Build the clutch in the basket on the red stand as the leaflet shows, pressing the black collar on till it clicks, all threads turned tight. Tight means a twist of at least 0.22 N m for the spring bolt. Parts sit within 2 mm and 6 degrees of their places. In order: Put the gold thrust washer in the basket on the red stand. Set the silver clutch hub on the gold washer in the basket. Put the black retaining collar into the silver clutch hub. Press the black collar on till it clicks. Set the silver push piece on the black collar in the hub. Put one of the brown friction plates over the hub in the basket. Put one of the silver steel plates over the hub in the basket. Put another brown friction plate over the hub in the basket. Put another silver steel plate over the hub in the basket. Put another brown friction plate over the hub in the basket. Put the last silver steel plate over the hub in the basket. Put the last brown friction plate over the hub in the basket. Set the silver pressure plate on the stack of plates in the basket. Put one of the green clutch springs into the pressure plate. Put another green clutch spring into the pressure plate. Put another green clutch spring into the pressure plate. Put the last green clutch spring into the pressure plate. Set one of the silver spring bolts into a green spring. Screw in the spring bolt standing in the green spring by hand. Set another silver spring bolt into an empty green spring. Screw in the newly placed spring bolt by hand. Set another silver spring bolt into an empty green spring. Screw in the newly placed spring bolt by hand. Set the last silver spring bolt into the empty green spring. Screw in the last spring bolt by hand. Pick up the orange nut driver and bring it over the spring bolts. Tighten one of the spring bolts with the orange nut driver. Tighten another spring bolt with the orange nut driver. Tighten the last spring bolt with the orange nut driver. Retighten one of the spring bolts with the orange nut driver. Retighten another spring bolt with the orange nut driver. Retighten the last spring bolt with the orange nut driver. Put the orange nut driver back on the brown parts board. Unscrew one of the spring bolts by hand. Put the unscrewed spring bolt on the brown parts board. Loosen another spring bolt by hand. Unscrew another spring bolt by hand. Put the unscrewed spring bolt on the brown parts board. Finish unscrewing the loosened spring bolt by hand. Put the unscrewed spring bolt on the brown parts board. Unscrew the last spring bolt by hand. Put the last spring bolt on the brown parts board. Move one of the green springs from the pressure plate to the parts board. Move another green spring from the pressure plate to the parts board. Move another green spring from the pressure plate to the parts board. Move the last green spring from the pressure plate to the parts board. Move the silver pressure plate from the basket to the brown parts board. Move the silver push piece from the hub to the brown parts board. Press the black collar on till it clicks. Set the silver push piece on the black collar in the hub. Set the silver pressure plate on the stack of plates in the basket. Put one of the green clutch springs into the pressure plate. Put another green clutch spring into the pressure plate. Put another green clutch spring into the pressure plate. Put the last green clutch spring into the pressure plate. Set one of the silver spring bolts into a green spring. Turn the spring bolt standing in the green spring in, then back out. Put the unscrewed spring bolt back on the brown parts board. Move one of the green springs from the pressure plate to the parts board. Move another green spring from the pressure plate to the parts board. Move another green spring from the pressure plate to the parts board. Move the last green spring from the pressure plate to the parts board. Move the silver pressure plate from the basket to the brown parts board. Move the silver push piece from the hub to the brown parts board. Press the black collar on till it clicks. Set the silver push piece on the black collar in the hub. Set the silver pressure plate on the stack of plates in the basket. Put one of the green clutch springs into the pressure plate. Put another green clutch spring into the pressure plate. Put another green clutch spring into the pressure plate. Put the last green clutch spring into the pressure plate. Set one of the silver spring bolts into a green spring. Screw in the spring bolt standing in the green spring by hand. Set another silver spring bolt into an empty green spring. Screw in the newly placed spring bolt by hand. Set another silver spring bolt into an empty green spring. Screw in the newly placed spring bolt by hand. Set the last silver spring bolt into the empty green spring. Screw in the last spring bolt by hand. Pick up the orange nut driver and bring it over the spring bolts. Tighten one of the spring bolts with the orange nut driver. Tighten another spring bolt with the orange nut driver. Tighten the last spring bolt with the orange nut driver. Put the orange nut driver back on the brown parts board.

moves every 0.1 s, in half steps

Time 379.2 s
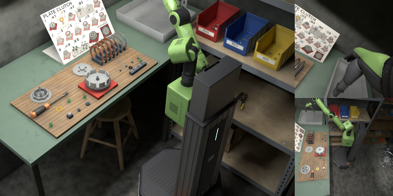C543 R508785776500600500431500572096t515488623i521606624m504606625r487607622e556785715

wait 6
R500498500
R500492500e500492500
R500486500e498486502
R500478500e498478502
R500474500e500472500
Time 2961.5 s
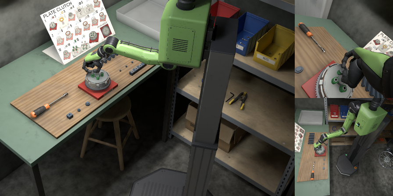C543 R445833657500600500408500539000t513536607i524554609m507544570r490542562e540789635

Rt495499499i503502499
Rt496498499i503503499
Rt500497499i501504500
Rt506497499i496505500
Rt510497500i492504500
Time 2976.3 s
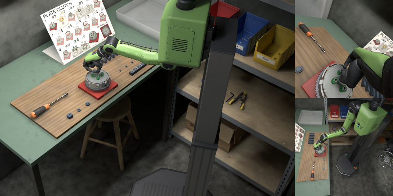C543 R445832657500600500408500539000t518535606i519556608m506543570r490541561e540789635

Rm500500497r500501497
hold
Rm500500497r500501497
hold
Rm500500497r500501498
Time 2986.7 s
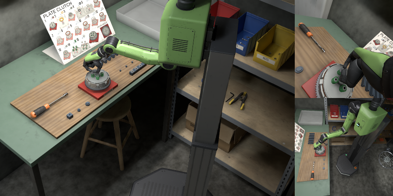C543 R445832657500600500408500539000t518537605i519555608m506544570r490543562e540789635

Rt498507497i502492496
Rt498503499
Rt498502500i502495498
Rt498502500i502495498
Rt498503500
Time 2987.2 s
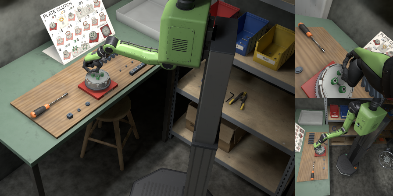C543 R444832657500600500408500539000t515542604i522552608m506544570r490543562e539789635

hold
Ri499495497
Rt495494503i503502501
Rt494492503i505505501
Rt495492502
Rt501494501i500505500
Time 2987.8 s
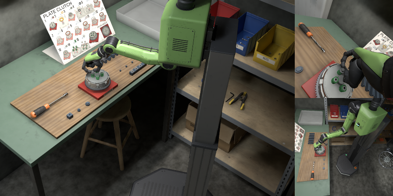C543 R445832657500600500408500539000t509537606i527556608m506544570r490543562e540789635

Rt507496500i494504500
Rt509497500i491504500
Rt508498500i493501500
Rt504502499i497497499
Rt501506499i500492498
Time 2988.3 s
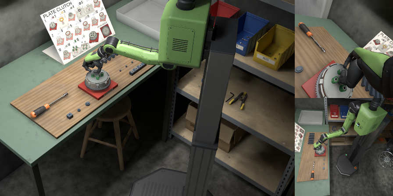C543 R445833657500600500408500539004t519533606i518559608m506544570r490543562e540789635

Rt500508498i501490497
Rt499506498
Rt499506498
Rt498507497i502492496
hold
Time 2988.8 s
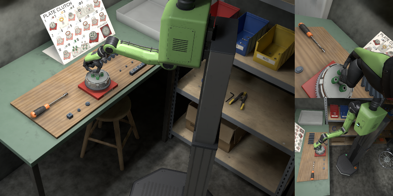C543 R445832657500600500408500539000t517538605i519554608m506544570r490543562e540789635

Rt498504499i502494497
Rt498502500i502495498
Rt498503500
Ri501495498
Ri500494497
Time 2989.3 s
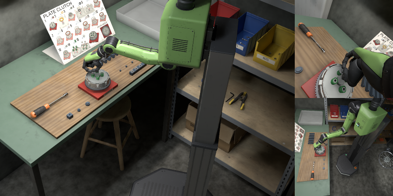C543 R444832657500600500408500539000t514543604i523552608m506544570r490543562e539789635

Rt496495502i503501500
Rt494492502i504504500
Rt494492502i503506500
Rt498494501i500505500
Rt505496501i496505501
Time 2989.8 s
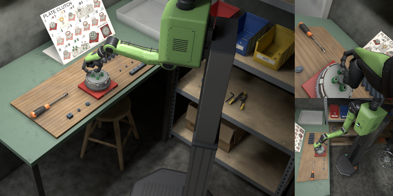C543 R445832657500600500408500539000t508535606i527557608m506544570r490543562e540789635

Rt509497500i492504500
Rt509498500i492502500
Rt505501499i495498499
Rt502504499i499494499
Rt501508498i502491498
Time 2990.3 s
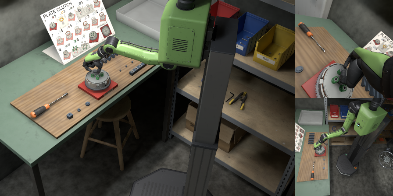C543 R445833657500600500408500539002t518534605i518558608m506544570r490543562e540789635

Rt499507498i502491497
hold
Rt498503499
hold
Rt498502500i501495498
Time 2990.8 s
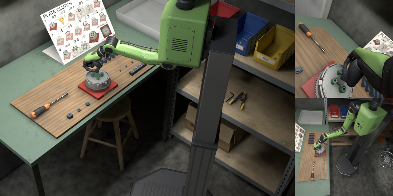C543 R444832657500600500408500539000t517541604i520553607m506544570r490543562e539789635

Rt498502500
Rt498502500i502495498
Rt498503500i501494498
hold
Rt496496502i502501500
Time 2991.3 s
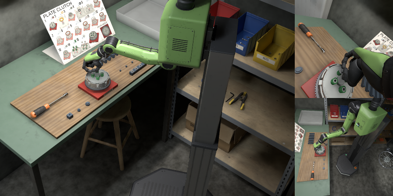C543 R444832657500600500408500539000t514543604i523551608m506544570r490543562e539789635

Rt495493502i504503500
Rt494492502i504505500
Rt497494501i502504500
Rt502495501i497505500
Rt507497500i493504500
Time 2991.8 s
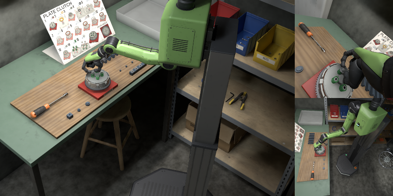C543 R445833657500600500408500539001t509535606i526557608m506544570r490543562e540789635

Rt510497500i492503500
Rt507499500i494500500
Rt504503499i498496499
Rt501507498i501492498
Rt500509497i501490497
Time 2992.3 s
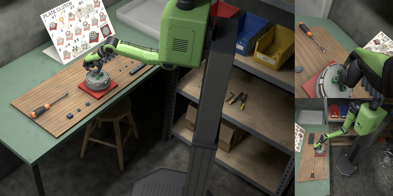C543 R445832657500600500408500539000t519535605i519557608m506544570r490543562e540789635

Rt498506498
Ri501493497
Rt498502500
Rt498502500i502496498
Rt498502500
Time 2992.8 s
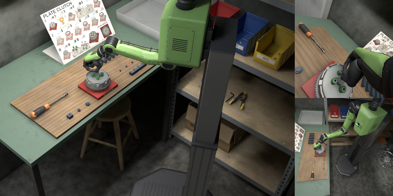C543 R444832657500600500408500539000t517541604i519553607m506544570r490543562e539789635

Rt498502500i502495498
Rt498503500
Ri500494498
hold
Rt495494502i503502500
